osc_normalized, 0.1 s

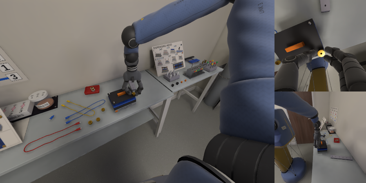R 624 -217 123, 0 -1 -100, -30 -95 1, 24, tips 0 -24 177, 15 23 178, -15 23 178. Base. Camera 133 -39 592, 69 -29 -66, -39 -92 0

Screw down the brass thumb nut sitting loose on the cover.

[-0.002, -0.001, -0.001, 0.000, 0.000, 0.284, 0.68, 0.000, 0.000, 0.000, 0.000, 0.000, 0.000, 0.000, 0.000, 0.000, 0.000, 0.000, 0.000]
